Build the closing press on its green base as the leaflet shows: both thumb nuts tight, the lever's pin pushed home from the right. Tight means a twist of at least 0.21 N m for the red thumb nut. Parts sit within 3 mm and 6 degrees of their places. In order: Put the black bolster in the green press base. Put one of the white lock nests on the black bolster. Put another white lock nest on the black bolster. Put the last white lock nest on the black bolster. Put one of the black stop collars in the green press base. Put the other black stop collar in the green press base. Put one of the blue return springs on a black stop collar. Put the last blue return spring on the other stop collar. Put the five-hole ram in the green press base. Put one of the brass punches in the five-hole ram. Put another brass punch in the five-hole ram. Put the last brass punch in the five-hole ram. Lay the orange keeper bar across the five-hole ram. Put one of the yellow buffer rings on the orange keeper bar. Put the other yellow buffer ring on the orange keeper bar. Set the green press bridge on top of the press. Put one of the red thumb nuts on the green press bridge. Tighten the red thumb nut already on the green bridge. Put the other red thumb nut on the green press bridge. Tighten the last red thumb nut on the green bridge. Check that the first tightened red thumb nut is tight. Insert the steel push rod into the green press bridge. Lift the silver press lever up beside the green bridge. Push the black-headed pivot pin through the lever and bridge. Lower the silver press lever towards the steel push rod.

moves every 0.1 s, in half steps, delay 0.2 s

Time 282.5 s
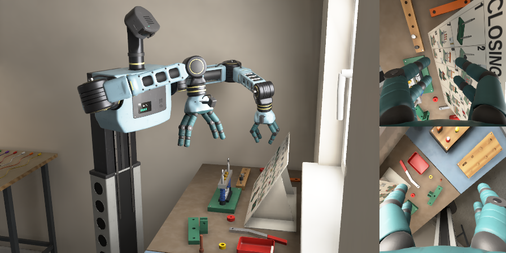C516 R508601571509598485416500446112t519434631i519566631m481566631r481434631e430565565 L578639693508598516590500456040t518528631i519472631m481472631r481528631e547575756

L461526511
L438538514
L428544517
L431542515
L447534514
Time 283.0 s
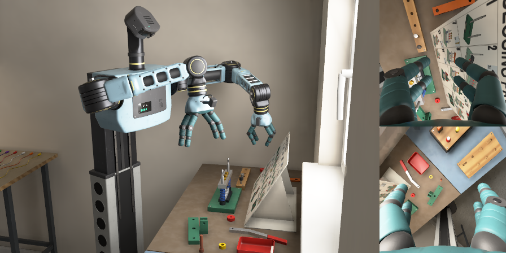C516 R509601572509598485416500446112t519434631i519566631m481566631r481434631e430565565 L574643695508598516590500456040t518528631i519472631m481472631r481528631e546576758

L466522508
hold
hold
hold
L496498500
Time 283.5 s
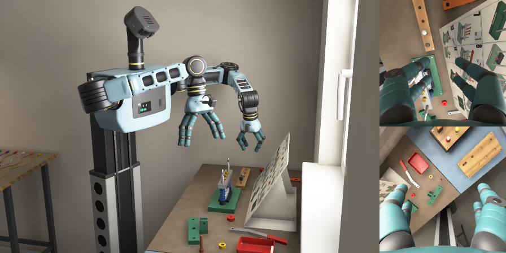C516 R509601571509598485416500446112t519434631i519566631m481566631r481434631e430565565 L564649697508598516590500456040t518528631i519472631m481472631r481528631e544578761

hold
Lt500502501i500498501m500498501r500502501
Lt500511503i500489503m500489503r500511503
Lt500522503i500476503m500475503r500525503
Lt500530500i500469500m500469500r500533500
Lt500527498i500471498m500471498r500529498
Lt500518497m500481497r500519497
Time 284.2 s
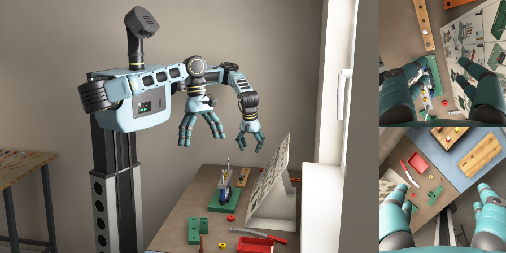C516 R509601571509598485416500446112t519434631i519566631m481566631r481434631e430565565 L564649697507598516590500456068t518543634i519458634m481458634r481542634e544578761

hold
hold
hold
L515480515498484501500t500489500i500511500m500511500r500489500
L533458528498466501500
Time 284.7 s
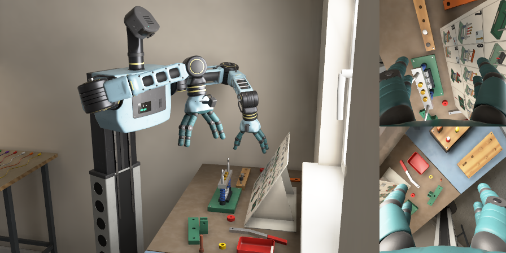C516 R509601571509598485416500446112t519434631i519566631m481566631r481434631e430565565 L564649697508598516590500456112t518565632i519435632m481435632r481565631e544578761

L558430547496444500500t500490499i500510499m500511499r500489499
L578412559494428501500t500491499i500509499m500509499r500490499
L595402566491414500500t500490499i500510499m500510499r500489499
L607406568491406500500t500488495i500511497m500511496r500488495
L620434571493410499500t500487488i500512491m500512490r500487489
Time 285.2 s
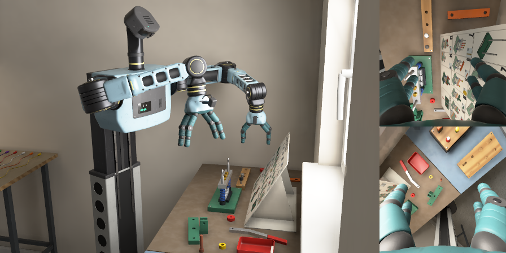C516 R509601571509598485416500446112t519434631i519566631m481566631r481434631e430565565 L572640703503599515598500481090t518553631i519446631m481447631r481553631e541577765

L627470576495428498500t500483482i500515485m500515484r500482482
L615510596499470498500t500486485i500516483m500515484r500485484
L596540612502510499500t500491490i500513486m500513487r500489488
L578572617504524498500i500505494m500506494r500496495e499508498
L568598606503514496500i500503496m500503496r500498497e505512488
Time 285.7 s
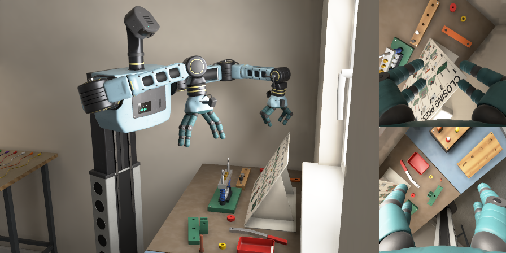C516 R509601571509598485416500446112t519434631i519566631m481566631r481434631e430565565 L598630720495599509595502532044t519529613i519469617m481468616r481530615e541576765

L557626581500480496500t500498499i500502499m500502499r500498499e518518475
L545644553499448494500t500496498i500506497m500505498r500495498
L528658528496422493500t501500500i500501499m500501499r500500499
L510664515495408491500t500501500r500501500
L487664505494400489500t500502501i500498500m500498500
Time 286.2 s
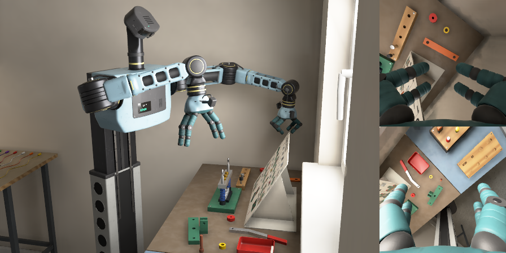C516 R509601572509598485416500446112t519434631i519566631m481566631r481434631e430565565 L610649736494599508593502536035t519525610i519474611m481474611r481526611e544579762

L467662501496396488500
L454654494496398488500
L450642494496406488500
L455614492495424491500
L465584493496442493500
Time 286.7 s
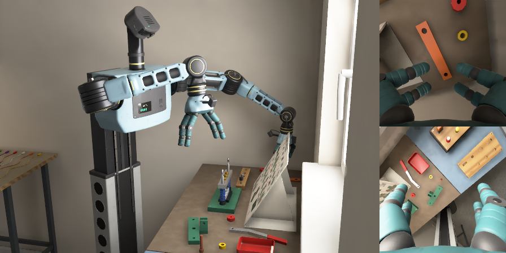C516 R509601572509598485416500446112t519434631i519566631m481566631r481434631e430565565 L608682738496600502551500586036t519526611i519474611m481474611r481526611e546589756

L476550497498466496500
L486526498
hold
hold
hold
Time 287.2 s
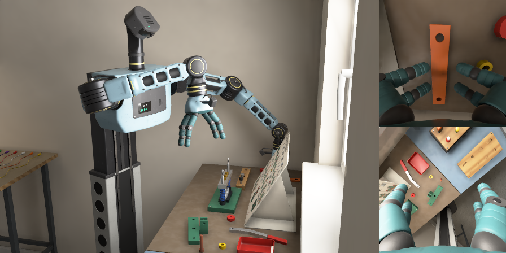C516 R509601572509598485416500446112t519434631i519566631m481566631r481434631e430565565 L602699736500600500515500599036t519526611i519474611m481474611r481526611e546595754

hold
hold
L497496499
hold
L496496497
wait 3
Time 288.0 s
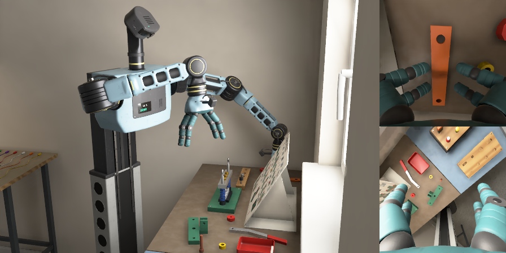C516 R509601572509598485416500446112t519434631i519566631m481566631r481434631e430565565 L602699736500600500514500599036t519526611i519474611m481474611r481526611e546595754

L500514496500504500500
L502528490500508500500
L502538490
L499536494
L498524496
hold
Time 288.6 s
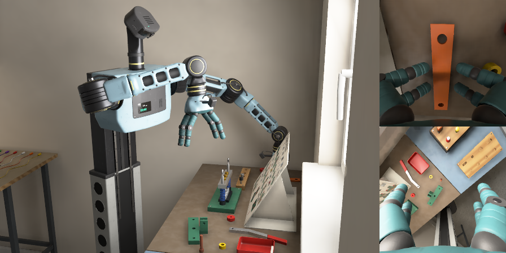C516 R509601572509598485416500446112t519434631i519566631m481566631r481434631e430565565 L603703735499600500517500599036t519526611i519474611m481474611r481526611e546598751

hold
hold
L496504500500502500500
Lt500501501
Lr500501501
